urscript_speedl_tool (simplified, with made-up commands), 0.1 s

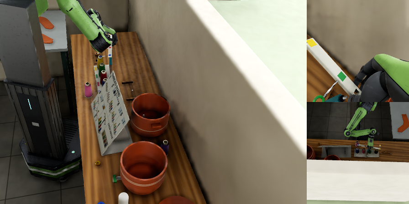R -189 1004 1586, 10 98 -19, 97 -5 25, 15, tips 19 31 124, 23 63 125, 4 60 124, -11 43 56. Camera 1316, 6 69 72, 100 -9 0

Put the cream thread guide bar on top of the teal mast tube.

speedl(in_tool([0.010, 0.004, 0.058, 0.06, 0.09, -0.06]), a=5)
rq_move(254)
set_thumb([0.000, 0.000, 0.000])
set_index([0.000, 0.000, 0.000])
set_middle([0.000, 0.000, 0.000])
set_ring([0.000, 0.000, 0.000])
